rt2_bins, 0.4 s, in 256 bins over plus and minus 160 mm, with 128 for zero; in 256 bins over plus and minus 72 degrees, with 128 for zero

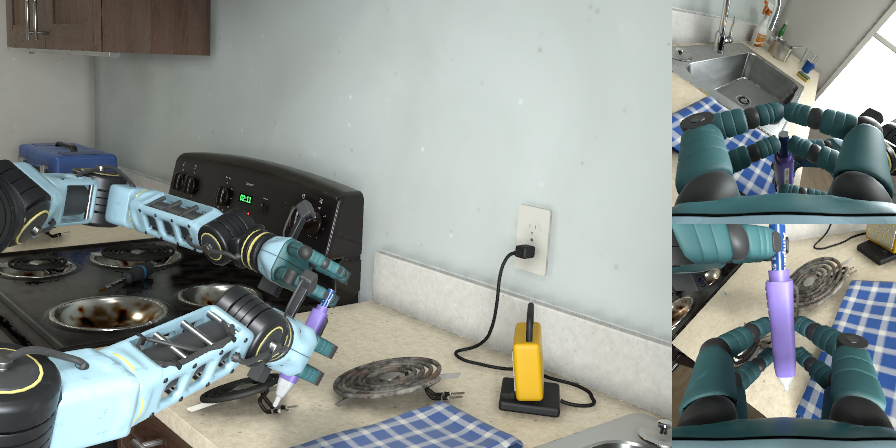R 491 228 134, 11 90 -42, 91 -26 -32, 16, tips 18 -17 130, 19 15 130, -19 17 131, -19 -16 130. L 536 259 216, 85 -51 -15, -39 -79 48, 0, tips 19 6 108, 19 -7 108, -19 -11 109, -19 11 109. Camera 688 -821 514, -15 97 -19, 99 16 4

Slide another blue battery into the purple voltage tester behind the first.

0 128 128 128 128 128 128 252 128 128 128 128 128 128 128 128 128 128 128 128 128 127 127 127 128 128 255 128 128 128 128 128 128 128 128 128 128 128 128
